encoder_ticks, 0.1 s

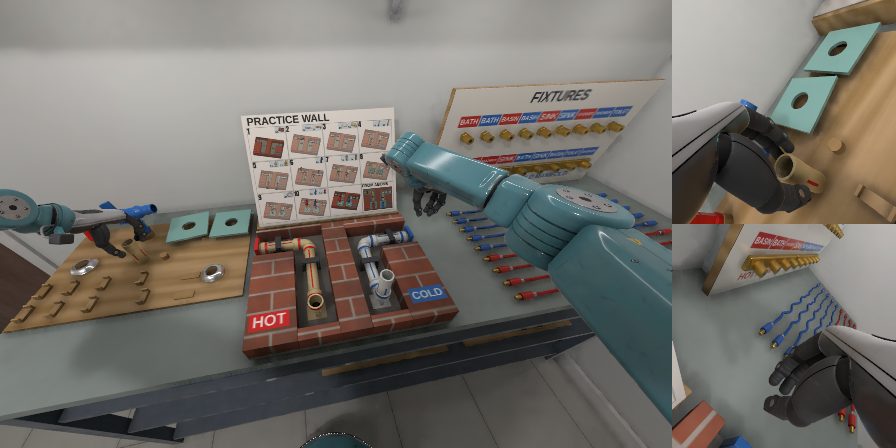R joints 89 15 -84 52 45 -102 107, 646 -252 98, -1 -3 -100, 28 -96 2, 11, tips 16 34 124, 24 60 125, 7 60 125. L joints 74 75 -74 74 97 -46 -17, 541 530 76, 0 0 -100, -98 18 0, 40, tips 16 -19 125, 23 -75 126, 6 -74 126. Torso joints 297. Base. Head 0 43. Camera 155 0 508, 73 0 -68, 0 -100 0
3062,2220,1097,2636,2559,892,3261,11,16,34,124,24,60,125,7,60,125,2892,2903,1206,2886,3146,1524,1856,40,16,-19,125,23,-75,126,6,-74,126,297,0,0,2048,2047,2538

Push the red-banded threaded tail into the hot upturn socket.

3061,2220,1097,2634,2559,892,3261,11,16,34,124,24,60,126,7,60,125,2892,2903,1206,2886,3146,1524,1856,30,16,-25,125,23,-69,126,6,-68,126,297,0,0,2048,2047,2538
